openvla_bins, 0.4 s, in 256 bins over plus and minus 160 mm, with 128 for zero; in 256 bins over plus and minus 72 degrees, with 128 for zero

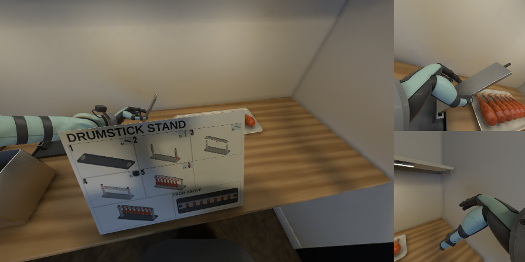R 482 -40 183, -31 -8 95, 73 -66 18, 81, tips 13 -10 103, 18 89 104, 3 90 105. L -218 -68 552, 94 7 34, 23 61 -76, 23, tips 15 -14 105, 14 -61 105, 5 -37 53. Base. Head 0 38. Camera 1348, 0 -69 -73

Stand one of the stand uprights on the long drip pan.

128 128 128 128 128 128 255 128 128 128 128 128 128 128 128 128 125 130 130 132 138 118 25 128 128 128 128 128 128 128 128 128 128 128 128 128 128
